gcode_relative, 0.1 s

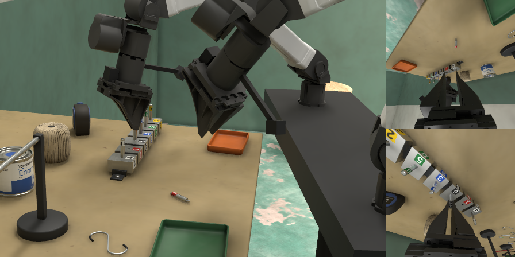R 497 -52 68, 21 12 -97, -50 86 0, 7. L 355 178 139, 44 -44 -78, 71 70 0, 24. Camera 419 1121 461, -4 -95 -32, -100 2 4

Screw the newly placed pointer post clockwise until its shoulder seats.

T1 G91 G1 X-0.1 Y0.2 Z0.0 A0.3 B0.1 C-11.9 S0.0
